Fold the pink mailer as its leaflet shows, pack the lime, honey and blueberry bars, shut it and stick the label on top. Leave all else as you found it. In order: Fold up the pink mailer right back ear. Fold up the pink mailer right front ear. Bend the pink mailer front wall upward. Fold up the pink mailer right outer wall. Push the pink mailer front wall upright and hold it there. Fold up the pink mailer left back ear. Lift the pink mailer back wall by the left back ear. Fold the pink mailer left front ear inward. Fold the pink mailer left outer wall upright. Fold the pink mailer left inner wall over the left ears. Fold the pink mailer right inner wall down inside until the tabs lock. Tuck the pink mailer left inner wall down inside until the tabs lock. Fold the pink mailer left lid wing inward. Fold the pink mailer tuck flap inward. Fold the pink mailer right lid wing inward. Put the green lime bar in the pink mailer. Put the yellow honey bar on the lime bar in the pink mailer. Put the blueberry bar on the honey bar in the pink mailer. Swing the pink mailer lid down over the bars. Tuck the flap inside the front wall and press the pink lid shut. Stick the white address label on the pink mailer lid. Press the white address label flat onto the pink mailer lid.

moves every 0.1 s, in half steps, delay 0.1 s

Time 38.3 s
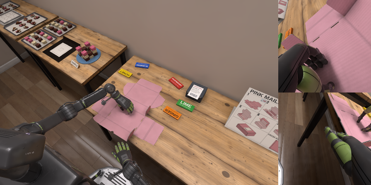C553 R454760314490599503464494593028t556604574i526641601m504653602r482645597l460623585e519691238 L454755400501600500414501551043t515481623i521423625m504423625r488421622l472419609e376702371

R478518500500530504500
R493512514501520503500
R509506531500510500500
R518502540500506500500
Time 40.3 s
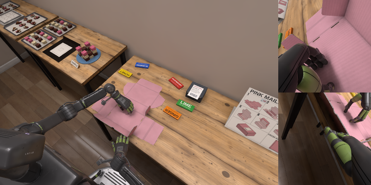C553 R452756323500600499489501599028t556604574i526641601m504653602r482647594l460624585e511706249 L454755400501600500414501551043t514481623i521424625m504423625r488421622l472419609e376702371

R535502455492482498500r501498502
R555494460491486491500
R576486466488492483500r500499501l500501499
R589482476487494481500l500501499
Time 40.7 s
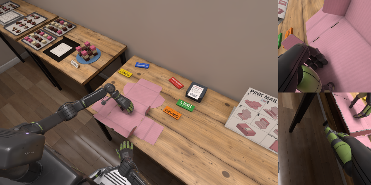C553 R463756313505600493478508597028t556604574i526641601m504653602r483645597l460622586e518694240 L454755400501600500414501551043t514482623i521424625m504423625r488421622l472419609e376702371

R594482485487494481500
R596482495487494481500l500501498
R598482500488494479500
R598484505488494479500
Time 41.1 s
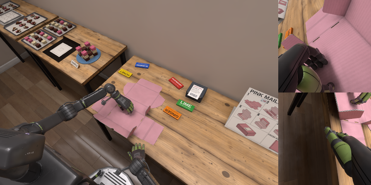C553 R484751310520597485475520595028t556604574i526641600m504653602r482645597l460623585e522682235 L454755400501600500414501551043t514482623i521424625m504423625r488421622l472419609e376702371

R594486508488494479500l500501499
R596488517486492478500
R594494525486492478500l499502498
R594500536488494479500l499502498
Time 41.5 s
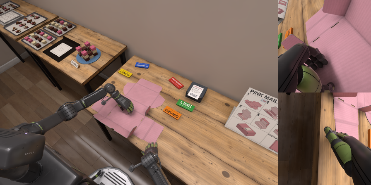C553 R506748311536590477475533591028t556604574i526641600m504653602r482645597l460623585e524676234 L454755400501600500414501551043t514482623i521424625m504423625r488421622l472419609e376702371

R585506541490494480500
R551520529493496488500
R511530514l500499500e499512520
R482522514499500497500l501499501e501508521
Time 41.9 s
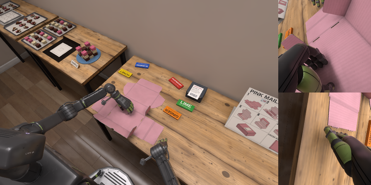C553 R520751317546584472476542588028t556604574i526641600m504653602r482645597l459624584e525677241 L454755400501600500414501551043t515482624i521424625m504423625r488421622l472419609e376702371

R470510517e499512524
R475508515i503503496
Ri505504495
Ri505506492m502500500
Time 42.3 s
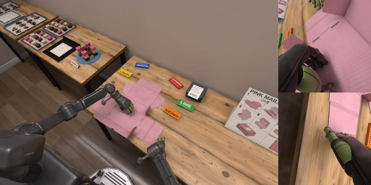C553 R517752319547584474477540589027t556604574i522638603m504653602r482645597l460623585e525679244 L454755400501600500414501551043t514482624i520424625m504424625r488421622l472419609e376702371

Ri506507491
R492510503496500503500i507507490
R495518496508502511500i507507489
R501526489520504518500i508507488
R501530489524504523500i508507488m501500501
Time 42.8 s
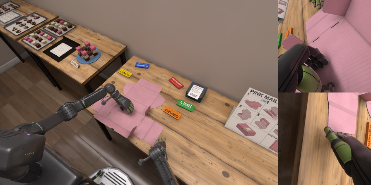C553 R518754318542588479476533591028t556604574i522640601m505654601r482645597l460623585e525678241 L454755400501600500414501551043t514482624i521424625m504424625r488421622l472419609e376702371

R498530495526502524500i509506491
R494528499528500525500i509508489m500498503
R493524501526500524500i509505494m500497503
R490506502517500515500m499496505
